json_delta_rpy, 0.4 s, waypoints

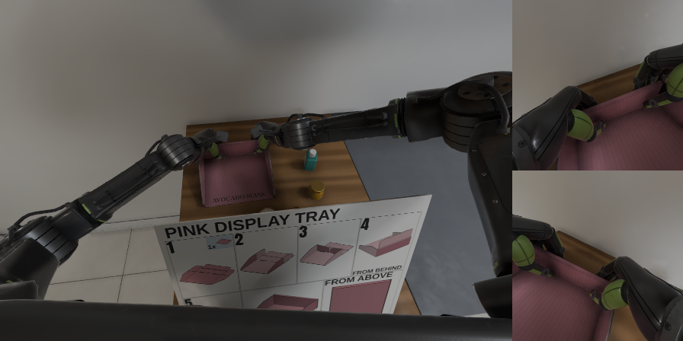R 550 21 24, -3 37 -93, 96 25 7, 4, tips 16 39 123, 22 58 125, 4 57 124, -13 56 122, -28 57 109. L 532 125 20, 14 -36 -92, -98 -20 -7, 7, tips 15 -37 123, 20 -59 125, 4 -59 124, -12 -60 120, -27 -61 109. Base. Head 2 56. Camera 94 3 575, 56 2 -83, 3 -100 0

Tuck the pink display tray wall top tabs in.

{"right": {"position": {"x": 0.2, "y": 0.4, "z": -1.9}, "rotation": {"roll": 0.1, "pitch": 0.0, "yaw": -0.1}, "grip": 0.00, "thumb": {"thumb_x": 1.8, "thumb_y": 21.3, "thumb_z": -9.1}, "index": {"index_x": -1.8, "index_y": -15.4, "index_z": -6.4}, "middle": {"middle_x": 0.5, "middle_y": -5.0, "middle_z": -2.3}, "ring": {"ring_x": 0.5, "ring_y": -4.3, "ring_z": -1.7}, "little": {"little_x": 0.1, "little_y": 0.4, "little_z": 0.0}}, "left": {"position": {"x": 0.6, "y": -0.3, "z": 4.5}, "rotation": {"roll": 0.2, "pitch": -0.7, "yaw": 0.6}, "grip": 0.36, "thumb": {"thumb_x": 0.0, "thumb_y": 14.4, "thumb_z": 1.0}, "index": {"index_x": 0.0, "index_y": -13.6, "index_z": 1.0}, "middle": {"middle_x": 0.0, "middle_y": -13.5, "middle_z": 1.0}, "ring": {"ring_x": -0.5, "ring_y": -12.6, "ring_z": 1.1}, "little": {"little_x": -0.5, "little_y": -13.4, "little_z": 0.0}}}
